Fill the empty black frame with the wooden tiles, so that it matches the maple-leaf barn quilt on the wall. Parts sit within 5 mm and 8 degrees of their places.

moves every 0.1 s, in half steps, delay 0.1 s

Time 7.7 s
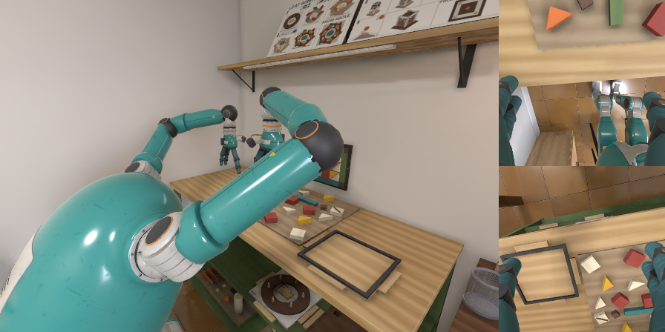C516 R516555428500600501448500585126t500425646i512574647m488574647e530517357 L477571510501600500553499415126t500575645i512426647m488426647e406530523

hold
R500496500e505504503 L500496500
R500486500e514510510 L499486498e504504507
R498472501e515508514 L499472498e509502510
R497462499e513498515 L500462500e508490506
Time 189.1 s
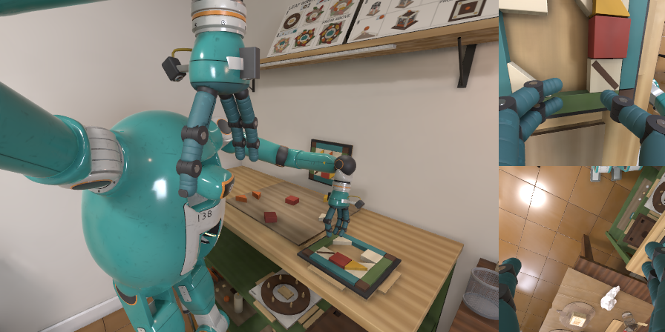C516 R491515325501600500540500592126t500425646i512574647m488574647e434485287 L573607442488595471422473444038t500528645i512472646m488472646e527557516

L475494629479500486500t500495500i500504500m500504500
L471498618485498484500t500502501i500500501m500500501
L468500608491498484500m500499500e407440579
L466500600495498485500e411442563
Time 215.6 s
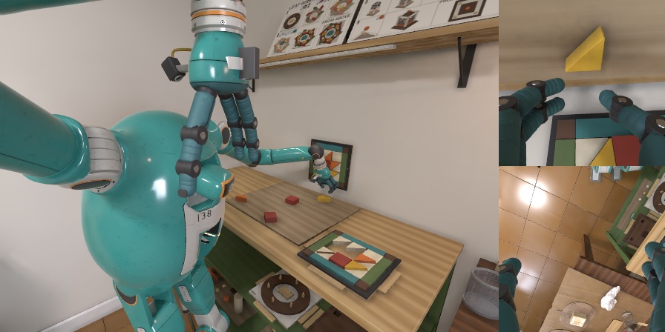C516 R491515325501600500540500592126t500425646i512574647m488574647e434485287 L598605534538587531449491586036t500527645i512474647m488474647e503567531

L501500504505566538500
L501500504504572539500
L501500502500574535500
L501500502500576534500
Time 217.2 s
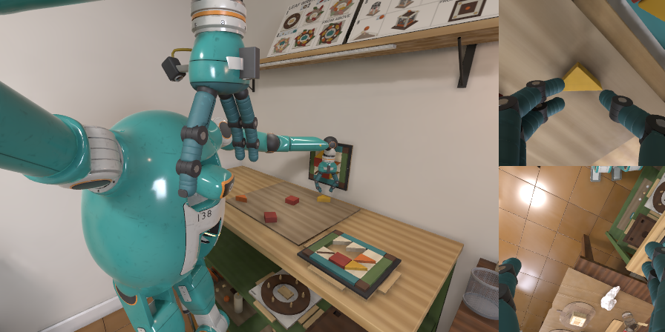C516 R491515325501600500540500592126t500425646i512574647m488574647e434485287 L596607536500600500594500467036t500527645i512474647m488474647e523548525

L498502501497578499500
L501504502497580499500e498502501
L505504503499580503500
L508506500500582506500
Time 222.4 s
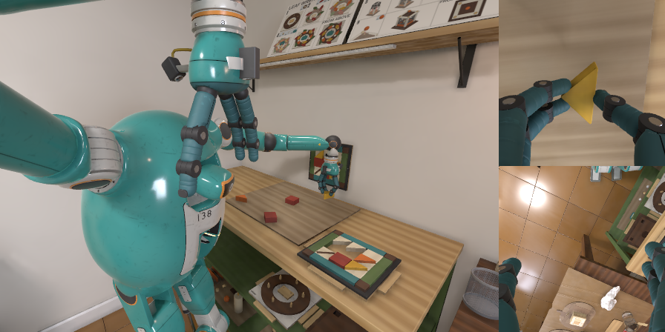C516 R492515325500600500540500592126t500425646i512574647m488574647e434485287 L593603513500600500559500419022t500520645i512481647m488480647e520549528

L493496431500436500500
L492500433498436501500
L491500431498436501500
L493500431499436503500
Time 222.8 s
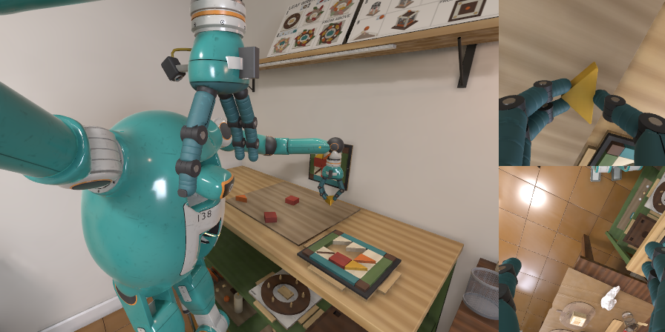C516 R491515325501600500540500592126t500425646i512574647m488574647e434485287 L591603500501600500587499451022t500520645i512481647m488480647e521551526

L494500433499438503500e514530471
L492502433499436503500
L492502433500436500500e515516474
L491502431500438500500e518506478
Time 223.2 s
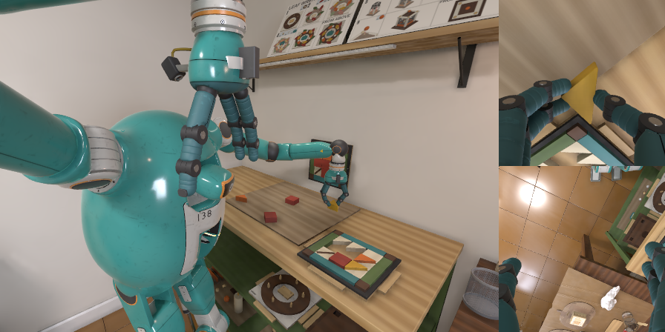C516 R491515325501600500540500592126t500425646i512574647m488574647e434485287 L590603485501600499600499497022t500520645i512481647m488480647e524557520

L494500433498438501500e521500479
L492504433499436503500e521502475
L492502433499436503500e520508469
L491502431498436501500e520504469
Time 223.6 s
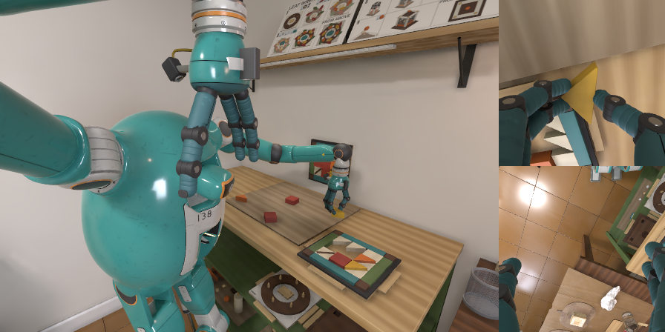C516 R491515325501600500540500592126t500425646i512574647m488574647e434485287 L588604468501600499587499549022t500520645i512481647m488480647e529559513

L491506431498438501500e519508467
L492506433499438503500e519516461
L492508433499436503500e522508462
L494508433498436501500e519508461
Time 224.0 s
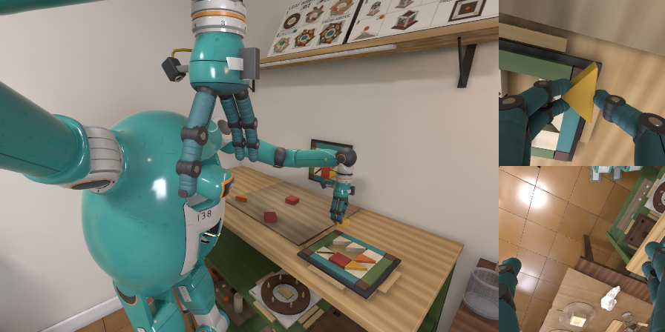C516 R492515325500600500540500592126t500425646i512574647m488574647e434485287 L586605453502600498555501583022t500520645i512481647m488480647e533561505

L493508435498438501500
L493510444499448503500
L494510454501458502500
L496508468500470500500
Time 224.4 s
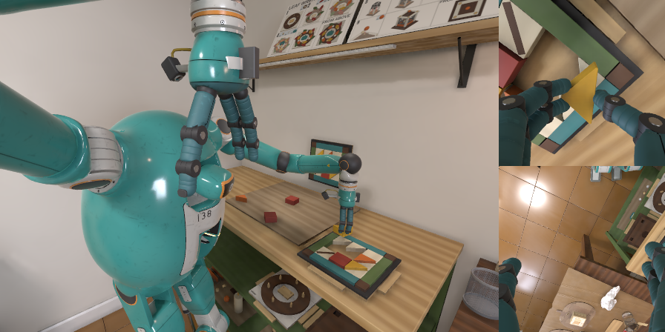C516 R491515325501600500540500592126t500425646i512574647m488574647e434485287 L585607440502600498518502598022t500520645i512481647m488480647e536564495

L499504482500480500500
L500502492
hold
hold
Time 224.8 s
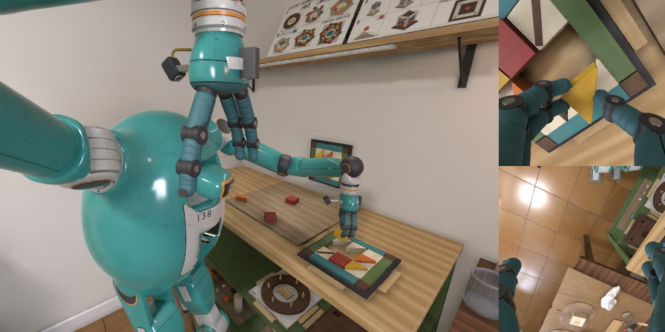C516 R491515325501600500540500592126t500425646i512574647m488574647e434485287 L584608438502600498509502600022t500520645i512481647m488480647e536565493

L499518503499500503500
L499534504499500504500
L499538504
L500528500
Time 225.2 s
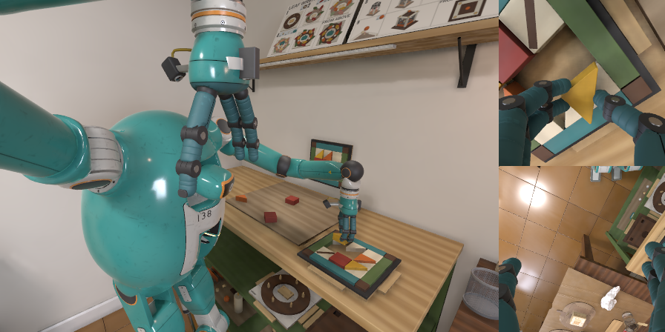C516 R491515325501600500540500592126t500425646i512574647m488574647e434485287 L584614438500600498509502600022t500520645i512481647m488480647e535567493

L503516501
L503506503
L503504501
L501506502t500493498i500506498m500507498
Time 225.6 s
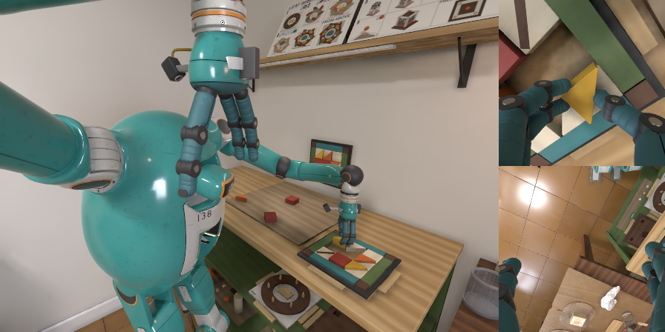C516 R491515325501600500540500592126t500425646i512574647m488574647e434485287 L585616439500600498509502600022t500520645i512481647m488480647e534568493

L500504500t500498499i500502499m500502499
Lt500501500i500499500m500499500
Lt500502500i500498500m500498500
Lt500503500i500496500m500496500
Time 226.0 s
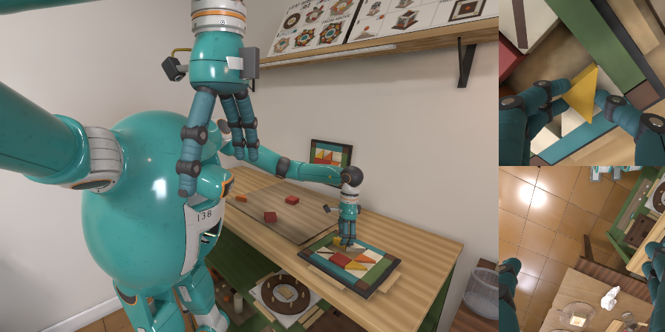C516 R491515325501600500540500592126t500425646i512574647m488574647e434485287 L585617439500600498509502600025t500521646i512480647m488479647e534568493

Lt500503500i500496500m500496500
Lt500503500
hold
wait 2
L500490500
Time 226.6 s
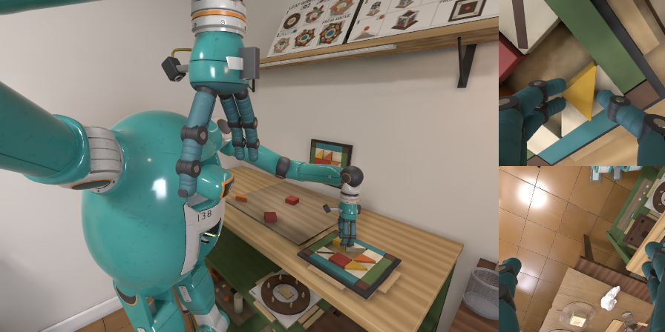C516 R491515325501600500540500592126t500425646i512574647m488574647e434485287 L585617439500600498509502600032t500525646i512476647m488475647e534568493

L500480500
L500470500
L501466504498500501500t500502500i500498500m500499500
L501474523494510502500
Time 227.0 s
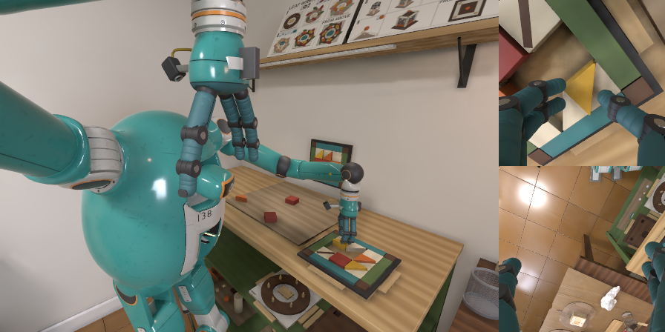C516 R491515325501600500540500592126t500425646i512574647m488574647e434485287 L585613439500600498509502600033t500525646i512476647m488475647e535567493

L500488546488524502500i500499500
L494492577481538500500
L489490602477550494500
L483490614480558489500
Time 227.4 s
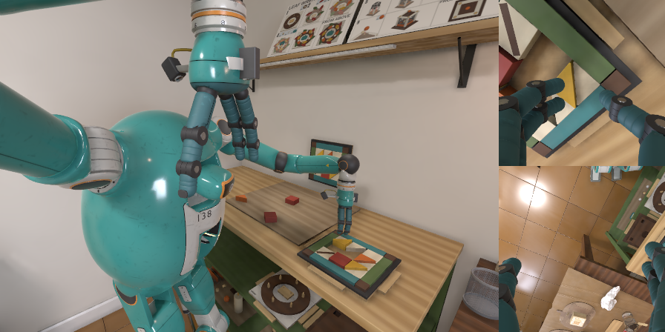C516 R492515325501600500540500592126t500425646i512574647m488574647e434485287 L584608451498599488530512594036t500527646i512474647m488474647e529563510

L478490618481562485500e428474600
L471492616483564480500e419474592
L464494614489562476500e415468585
L458494607492560475500e414466575
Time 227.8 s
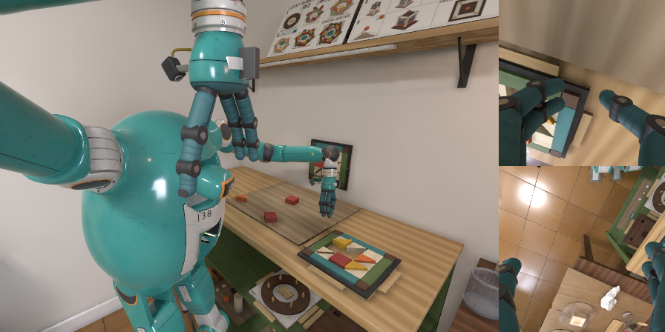C516 R491515325501600500540500592126t500425646i512574647m488574647e434485287 L579606473501597476567517572036t500527646i512474647m488474647e516558526

L453496605496560474500e411470563
L448498602500562473500e408476554
L442498595504560472500
L434500591506560473500
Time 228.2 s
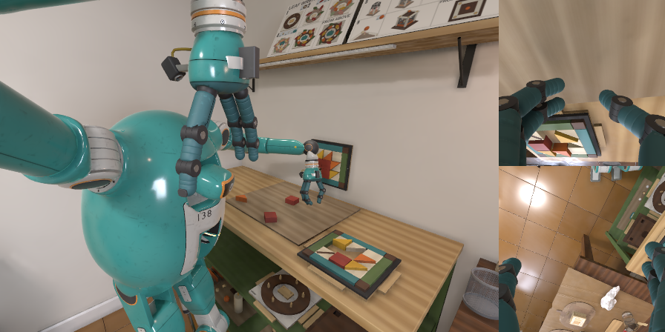C516 R491515325501600500540500592126t500425646i512574647m488574647e434485287 L568605498508595471596500527036t500527646i512474647m488474647e491551544

L434498585508560472500
L430500580513560473500
L426500573516560476500e405502510
L423498568518562478500
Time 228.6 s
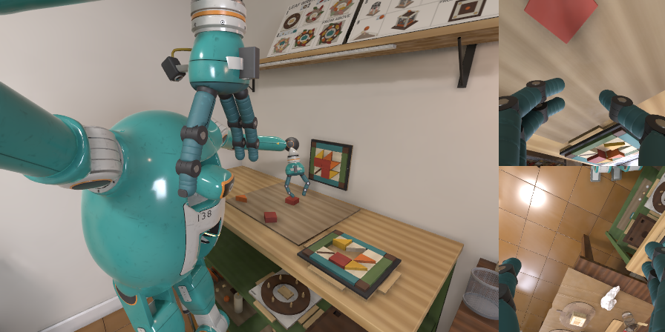C516 R491515325501600500540500592126t500425646i512574647m488574647e434485287 L553604516514595473596480481036t500527646i512474647m488474647e468550548

L423500562521562479500
L420500554522562483500
L419500548521562487500
L419500542522562491500e421486489
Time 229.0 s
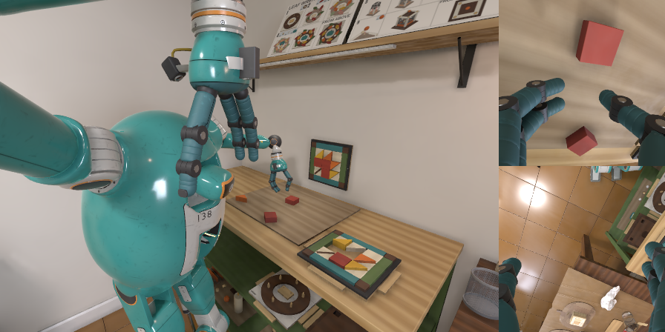C516 R491515325501600500540500592126t500425646i512574647m488574647e434485287 L538604528517596479576474441036t500527646i512474647m488474647e453548548

L417502536523562493500e423506480
L415502530522564495500e424522471
L415504524520564498500e430534463
L417506517520564502500e438528463
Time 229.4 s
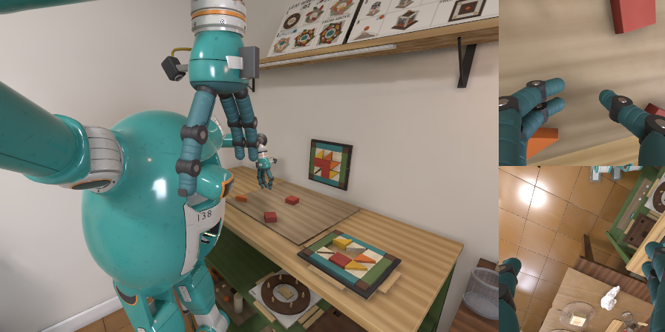C516 R491515325501600500540500592126t500425646i512574647m488574647e434485287 L517604538514598489533485407036t500527646i512474647m488474647e432551542

L418506513518566505500e441520464
L419508508515566508500e445518463
L422510505511562509500e449508463
L434510502509556510500e455498470
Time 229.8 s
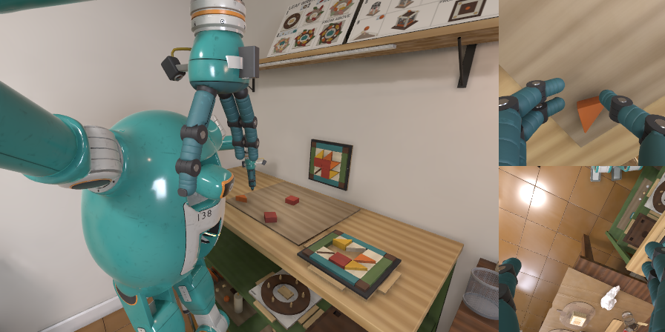C516 R491515325501600500540500592126t500425646i512574647m488574647e434485287 L499606541506600497485498401036t500527646i512474647m488474647e419554533

L449508497506546506500e466508471
L463508497504530505500e477508480
L478506496501518504500e487498491
L489502499501510504500e495496497
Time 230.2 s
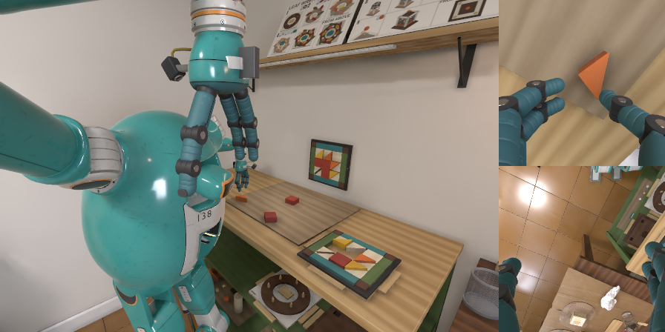C516 R491515325501600500540500592126t500425646i512574647m488574647e434485287 L489608541502600500458501409036t500527646i512474647m488474647e413555529

Le500498500
hold
hold
L506502492498502501500
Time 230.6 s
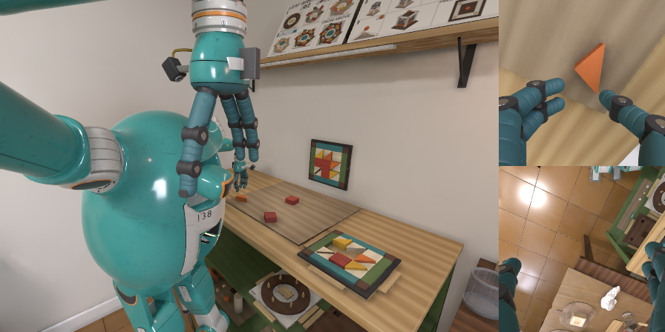C516 R492515325501600500540500592126t500425646i512574647m488574647e434485287 L488608541500600501454500411036t500527646i512474647m488474647e413554529

L511504482498504501500
L514504479499504498500
L513504481499504498500
L509514487
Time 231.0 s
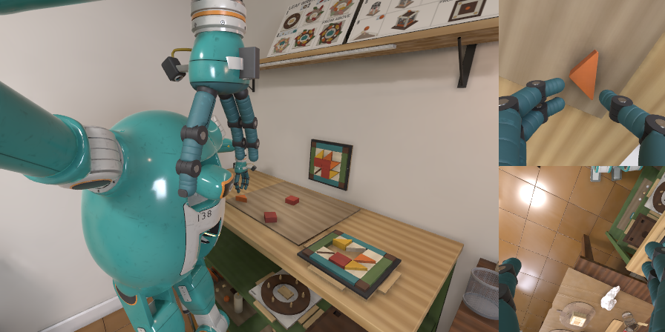C516 R492515325501600500540500592126t500425646i512574647m488574647e434485287 L490609537500600500452500412036t500527646i512474647m488474647e415556530

L503528495
L500534500
L500534500t500499500i500501500m500501500
L500526500t500496499i500503499m500504499
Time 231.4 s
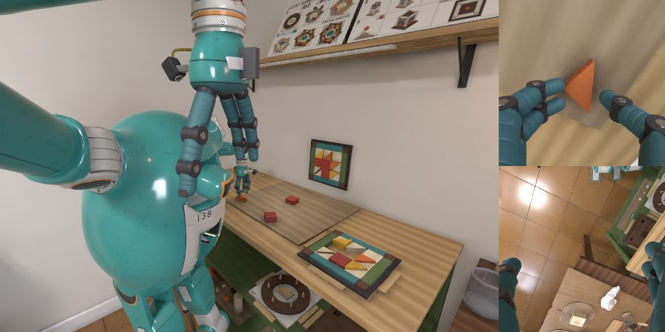C516 R491515325501600500540500592126t500425646i512574647m488574647e434485287 L490614536500600500452500412036t500527646i512474647m488474647e415558529

L500516500t500499500i500501500m500501500
L500508500t500496499i500503499m500503499
Lt500500501i500501500m500499500
Lm500500501
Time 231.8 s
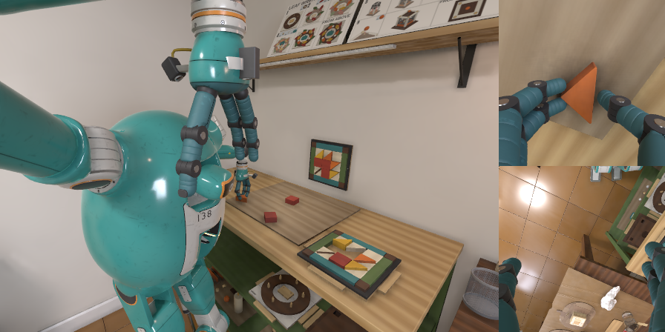C516 R491515325501600500540500592126t500425646i512574647m488574647e434485287 L491618536501600500452500412032t500525645i512476646m488476646e415559528

Lt500497500i500503500m500503500
Lt500494500i500504500m500505500
Lm500506500
Lt500498500i500504500m500505500
Lt500497499i500501500m500502499
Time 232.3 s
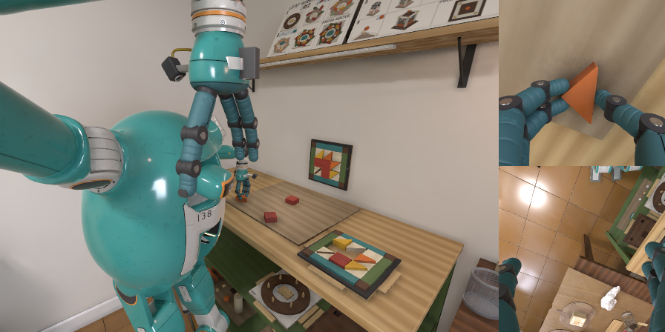C516 R491515325501600500540500592126t500425646i512574647m488574647e434485287 L490618536501600500452500412024t500521646i512479646m488480647e415559528

Lt500494497i500504499m500504498
Lt500489496i500506498m500506497
Lm500507498
L500498500i500507498m500508498
